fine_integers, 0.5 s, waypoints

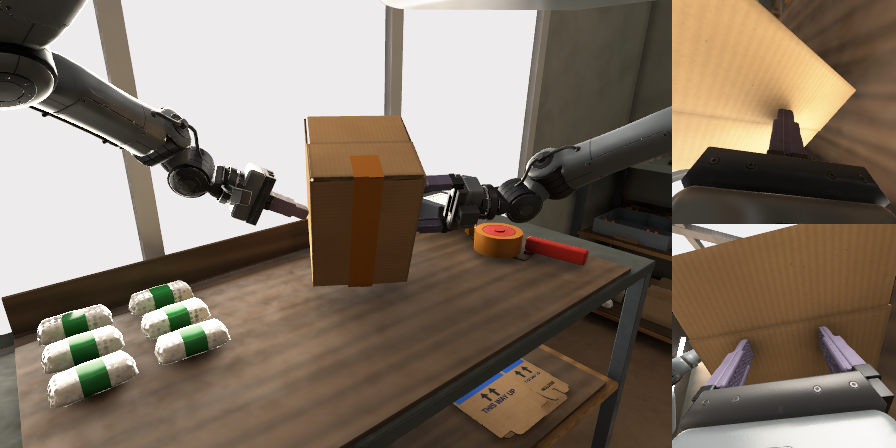R 395 -94 1053, 23 97 0, 37 -9 -92, 92. L 453 113 1051, -3 -89 -45, 10 45 -89, 0. Base. Camera -332 300 1325, 89 -29 -35, -32 -95 -3
39546,-9403,105255,-15860,-1270,-4903,9238,45343,11296,105120,1608,26462,-16272,0,0,0,0

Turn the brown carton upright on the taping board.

38466,-6377,101008,-14677,-8460,-11667,9247,44028,13255,100928,1571,26395,-16441,0,10,-1,-3
